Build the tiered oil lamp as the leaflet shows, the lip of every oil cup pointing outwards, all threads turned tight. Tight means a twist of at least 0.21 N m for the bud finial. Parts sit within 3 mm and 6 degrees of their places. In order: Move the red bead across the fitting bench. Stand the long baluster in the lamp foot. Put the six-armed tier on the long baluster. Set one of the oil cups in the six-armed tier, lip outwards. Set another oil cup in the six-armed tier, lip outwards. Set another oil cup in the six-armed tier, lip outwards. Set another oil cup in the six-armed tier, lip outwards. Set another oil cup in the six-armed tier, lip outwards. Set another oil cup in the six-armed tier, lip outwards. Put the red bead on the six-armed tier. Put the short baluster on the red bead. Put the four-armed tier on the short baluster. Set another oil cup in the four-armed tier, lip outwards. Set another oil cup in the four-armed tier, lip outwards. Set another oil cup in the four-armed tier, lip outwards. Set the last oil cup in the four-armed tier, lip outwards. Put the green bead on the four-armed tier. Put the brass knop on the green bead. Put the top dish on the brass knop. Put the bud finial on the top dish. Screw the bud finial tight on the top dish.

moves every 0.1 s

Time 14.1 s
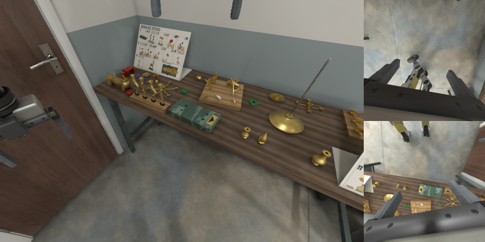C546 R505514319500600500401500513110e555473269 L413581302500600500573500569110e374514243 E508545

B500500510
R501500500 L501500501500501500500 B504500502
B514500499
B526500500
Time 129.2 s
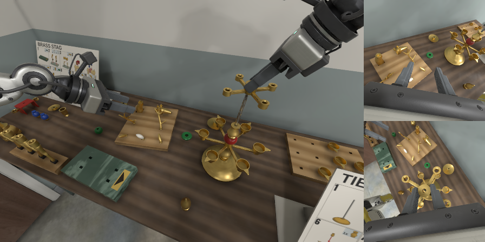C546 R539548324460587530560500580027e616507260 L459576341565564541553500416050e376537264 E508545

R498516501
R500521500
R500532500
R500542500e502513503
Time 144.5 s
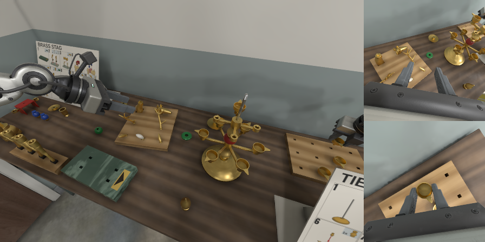C546 R650616338523593530580500440035e622537259 L459576341565564541553500415050e376537264 E508545

R468467492500486501500
R455467489500480500500
R448467488500476500500
R445468488500475500500
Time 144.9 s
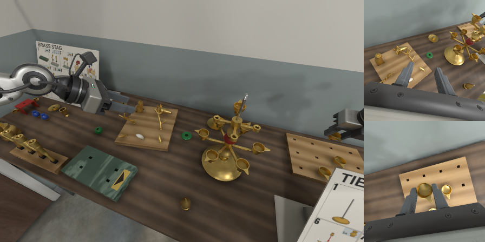C546 R631602333513592536595500467035e627530246 L459576341565564541553500415050e376537264 E508545

R445468487499475500500e505491479
R445468487499475501500e503491485
R445468487499475501500e502491488
R445468486500475500500
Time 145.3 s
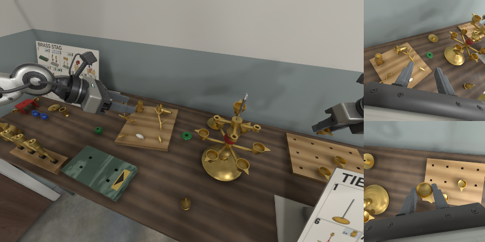C546 R607588327499593538600499504035e629526239 L459576341565564541553500415050e376537264 E508545

R445468486500475500500
R444469486499475501500
R443470486499474501500
R442471485499474500500
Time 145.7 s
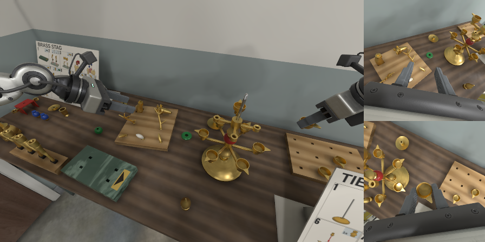C546 R583574321485593535591499541035e628523239 L459576341565564541553500415050e376537264 E508545

R442475484500474500500
R441481484500473501500e492485520
R446489486499475501500e491485522
R456497488499480501500e491489520
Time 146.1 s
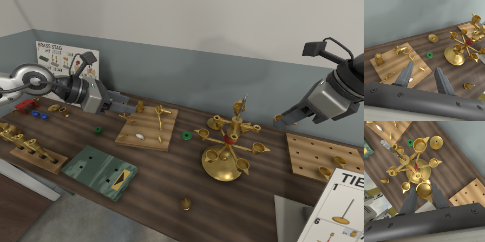C546 R559567314474593526570500571035e625517247 L459576341565564541554500416050e376537264 E508545

R471502492500487501500e494497514
R487502496500494500500e498499506
R497500499500498500500
hold
hold
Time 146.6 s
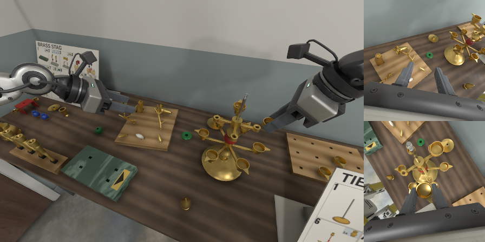C546 R554568312471593524563500577035e623516251 L459576341565564541553500415050e376537264 E508545

hold
R498505512500501500500
R495509521
R495511518
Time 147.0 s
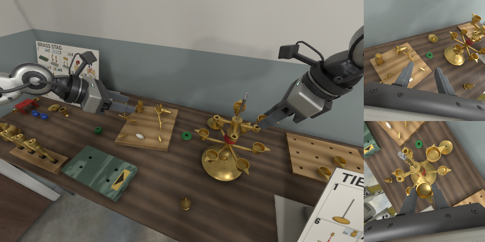C546 R552570318471593524564500577035e622516255 L459576341565564541554500416050e376537264 E508545

R497511509
R499511503
R500510501
R501507500
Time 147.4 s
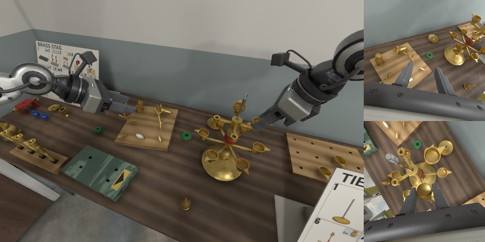C546 R552575319471593524564500577035e621517258 L459576341565564541554500416050e376537264 E508545

hold
hold
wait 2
R500500500500500500521
hold
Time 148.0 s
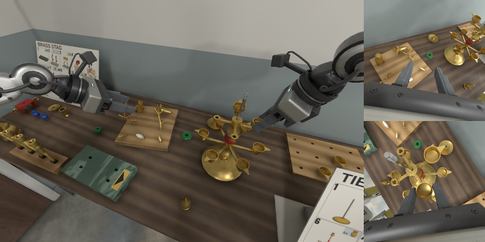C546 R552575319471593524564500577054e621517257 L459576341565564541553500416050e376537264 E508545

hold
hold
R501498499
R505485496500501500500
R512470494
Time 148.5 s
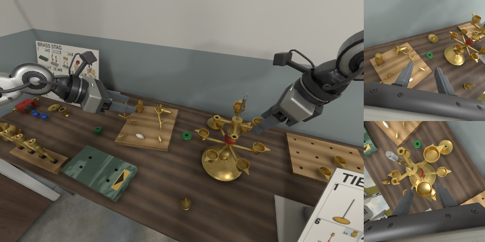C546 R553572318471593524565500576056e621517256 L459576341565564541553500416050e376537264 E508545

R522462495499504499500
R533463498497508497500e505489482
R546479502496512496500
R556500503495515495500
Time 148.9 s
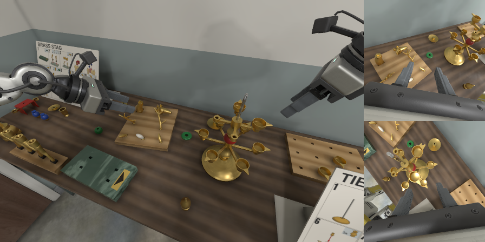C546 R567559318477594524573500569056e624514248 L459576341565564541553500415050e376537264 E508545

R559520503494516495500
R555533503494515496500
R552540503494515497500
R550542502495514497500
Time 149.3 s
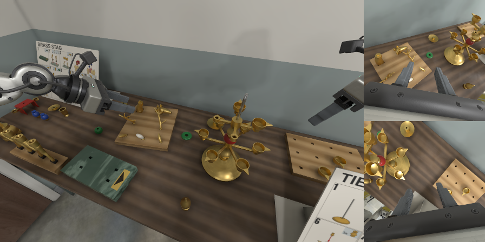C546 R591571319488597520587501550056e627520242 L459576341565564541553500416050e376537264 E508545

R549542502495514497500e502508496
R549542502495514497500
R549541502495513497500
R548542501494513498500
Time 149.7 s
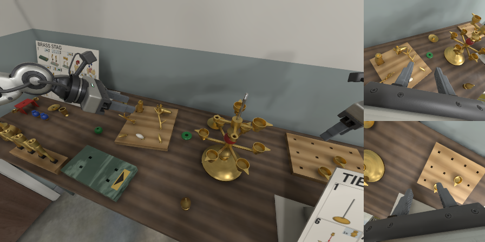C546 R613589320495599513595501531056e628524242 L459576341565564541554500416050e376537264 E508545

R548542502494514498500
R548542502495514498500
R547541502495513498500
R545539502495513499500
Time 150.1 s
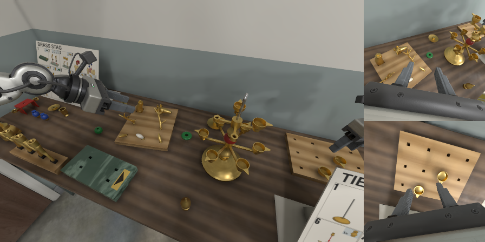C546 R634608320499600505599500511056e626530250 L459576341565564541554500416050e376537264 E508545

R537533502496511500500
R527525502497508500500
R514513502
R504504502500501499500
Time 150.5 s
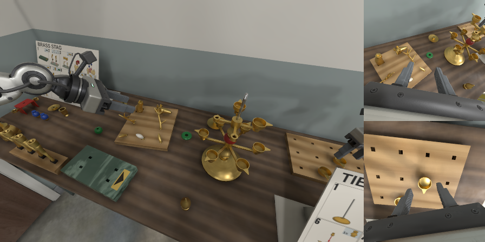C546 R646619321499600500600501499056e621536259 L459576341565564541554500416050e376537264 E508545

hold
hold
R500510501500499500500
R500519501500498500500
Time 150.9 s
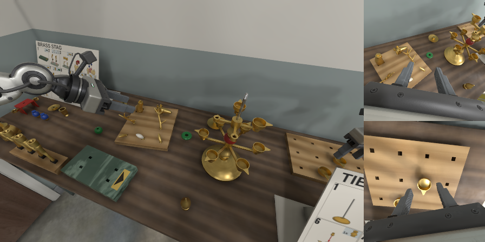C546 R647620321500600500600500499056e621537260 L459576341565564541553500416050e376537264 E508545

R500521501500498500500
R500517501
R500510500500499500500
hold
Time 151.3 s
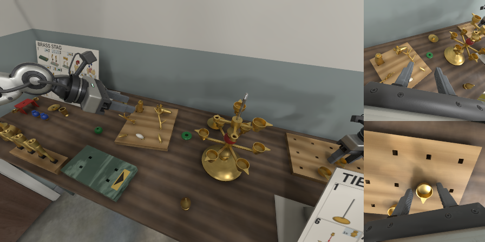C546 R646627321500600500600500502056e619542262 L459576341565564541553500416050e376537264 E508545

hold
hold
R500500500500500500460
R500500500500500500460
R500500500500500500460
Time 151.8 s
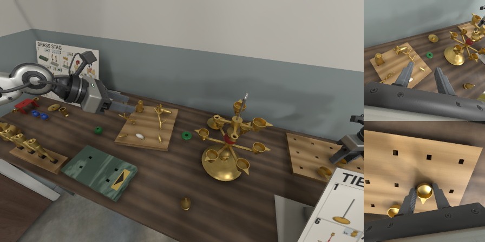C546 R646627322500600500600500502035e619542262 L459576341565564541553500416050e376537264 E508545

R500500500500500500490
R500491500500500500490
R499476500500501500490e506483494
R493466498500503500500e509474486
